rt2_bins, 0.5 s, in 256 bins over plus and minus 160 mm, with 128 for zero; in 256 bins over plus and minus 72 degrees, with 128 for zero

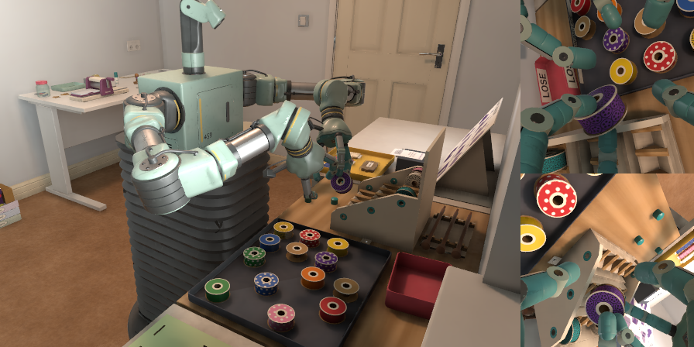R 458 -53 178, -2 63 -78, -29 75 60, 56, tips 0 -36 147, 31 18 146, -31 18 146. L 481 28 179, 39 -56 -73, -92 -26 -29, 46, tips 0 53 147, 18 -9 148, -18 -10 148. Base. Camera 862 -910 594, -51 77 -39, 83 55 1

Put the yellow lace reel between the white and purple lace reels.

0 97 124 83 95 127 128 155 128 128 128 128 128 128 128 128 128 204 184 147 169 129 128 198 128 128 128 128 128 128 128 128 128 128 128 128
